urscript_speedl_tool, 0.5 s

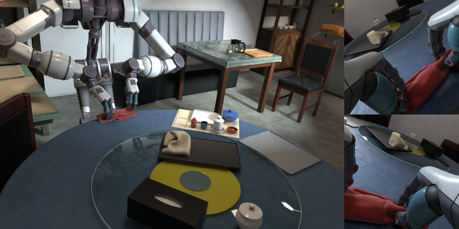R -293 761 1529, 24 97 -2, 55 -15 -83, 8, tips 22 44 153, 30 73 154, 6 73 154. L -188 750 1638, -6 99 -13, -46 8 89, 10, tips 21 -43 153, 30 -73 154, 6 -73 154. Base. Camera 794, 4 43 90, 100 -9 0

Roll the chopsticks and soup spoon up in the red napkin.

speedl(in_tool([0.000, 0.000, -0.002, 0.00, 0.00, 0.00]), a=5) # right
rq_move(210) # right
set_thumb([-0.001, -0.004, -0.001]) # right
set_index([0.000, 0.007, -0.001]) # right
set_middle([0.000, 0.006, -0.001]) # right
speedl(in_tool([0.000, 0.006, 0.000, 0.00, 0.00, 0.00]), a=5) # left
rq_move(210) # left
set_thumb([0.000, 0.001, -0.001]) # left
set_index([0.000, -0.003, -0.001]) # left
set_middle([0.000, -0.007, 0.000]) # left
set_base([0.000, 0.000, 0.000])
